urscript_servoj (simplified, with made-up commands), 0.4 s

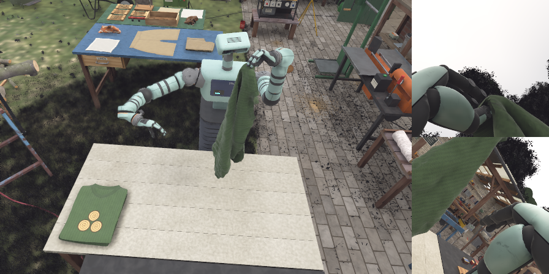R joints 48 69 -14 70 160 -87 -36, 543 -343 408, 26 57 -78, 32 71 63, 81, tips 13 -11 103, 18 88 105, 3 89 106. L joints 105 21 12 69 69 -77 17, 550 55 838, 65 -65 -38, -27 28 -92, 0, tips 15 -38 102, 18 -51 106, 2 -48 104. Torso joints 311. Base. Camera 1444 -92 1372, -69 -1 -73, -6 100 4
right: servoj([0.8392, 1.1976, -0.2529, 1.2227, 2.7979, -1.5159, -0.6358])
right: rq_move(0)
right: set_thumb([0.013, -0.011, 0.103])
right: set_index([0.018, 0.088, 0.105])
right: set_middle([0.003, 0.089, 0.106])
left: servoj([1.8285, 0.3699, 0.2115, 1.1965, 1.2121, -1.3507, 0.3004])
left: rq_move(255)
left: set_thumb([0.015, -0.038, 0.102])
left: set_index([0.018, -0.051, 0.106])
left: set_middle([0.002, -0.048, 0.104])
set_torso([0.311])
set_base([0.000, 0.000, 0.0000])

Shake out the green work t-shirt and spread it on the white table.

right: servoj([0.8917, 1.1466, -0.2195, 1.1435, 2.8157, -1.6452, -0.5910])
right: set_thumb([0.012, -0.010, 0.104])
right: set_index([0.018, 0.089, 0.104])
left: servoj([1.7753, 0.3689, 0.2570, 1.2586, 1.4066, -1.4457, 0.3022])
left: set_thumb([0.019, -0.068, 0.081])
left: set_index([0.016, -0.023, 0.091])
left: set_middle([0.004, -0.038, 0.099])
set_base([0.000, 0.000, -0.0001])
